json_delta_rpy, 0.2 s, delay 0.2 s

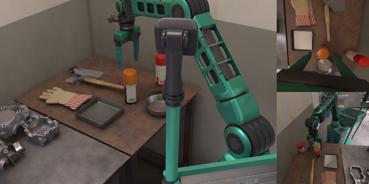R 906 238 223, 0 0 -100, 64 -77 0, 98. Camera -549 414 977, 84 -13 -53, -17 -99 -3

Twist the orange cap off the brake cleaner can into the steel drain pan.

{"arm": {"position": {"x": -3.6, "y": -1.1, "z": -23.0}}}
